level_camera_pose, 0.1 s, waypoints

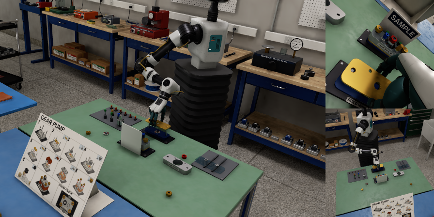R 48 821 1552, 2 100 1, -61 2 -79, 53, tips 15 12 124, 23 80 125, 6 80 125, -10 42 56, -22 41 51. Base. Camera 905, 4 43 90, 100 -9 0
R512705638502600501439502421053t500500500i500500500m500500500r500500500l500500500 B500500500

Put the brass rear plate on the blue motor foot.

R512707638502600502439503421038t501523496i499489498m500489497l501499501 B499500500
